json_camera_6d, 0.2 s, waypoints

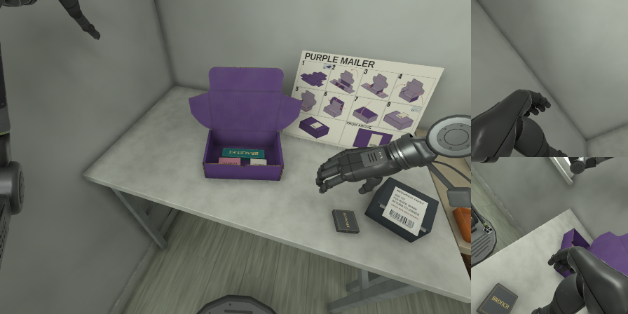R 262 78 496, 1 56 83, -100 -7 6, 81, tips 15 -2 124, 21 95 125, 4 95 126, -13 95 122, -28 96 106. L -299 -316 437, 10 4 99, -11 99 -3, 84, tips 15 3 125, 21 -96 125, 4 -96 125, -13 -96 122, -27 -95 107. Base. Head 3 44. Camera 544, 0 -67 -74
{"right": {"position": [0.262, 0.078, 0.496], "rotation": [-0.089, 0.829, -0.553, -0.996, -0.066, 0.061], "gripper": 0.081, "thumb": [0.015, -0.002, 0.124], "index": [0.021, 0.095, 0.125], "middle": [0.004, 0.095, 0.126], "ring": [-0.013, 0.095, 0.122], "little": [-0.028, 0.096, 0.106]}, "left": {"position": [-0.299, -0.316, 0.437], "rotation": [0.990, 0.102, -0.099, -0.105, 0.994, -0.030], "gripper": 0.084, "thumb": [0.015, 0.003, 0.125], "index": [0.021, -0.096, 0.125], "middle": [0.004, -0.096, 0.125], "ring": [-0.013, -0.096, 0.122], "little": [-0.027, -0.095, 0.107]}, "base": [0.000, 0.000, 0.000], "head": [0.052, 0.768]}

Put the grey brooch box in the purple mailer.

{"right": {"position": [0.295, 0.105, 0.484], "rotation": [-0.073, 0.797, -0.600, -0.997, -0.051, 0.054], "gripper": 0.081, "thumb": [0.015, -0.002, 0.124], "index": [0.021, 0.095, 0.125], "middle": [0.004, 0.095, 0.126], "ring": [-0.013, 0.095, 0.122], "little": [-0.028, 0.096, 0.106]}, "left": {"position": [-0.299, -0.316, 0.437], "rotation": [0.990, 0.102, -0.098, -0.106, 0.994, -0.030], "gripper": 0.084, "thumb": [0.015, 0.004, 0.124], "index": [0.022, -0.096, 0.125], "middle": [0.004, -0.096, 0.125], "ring": [-0.013, -0.097, 0.122], "little": [-0.027, -0.097, 0.106]}, "base": [0.000, 0.000, 0.000], "head": [0.053, 0.768]}
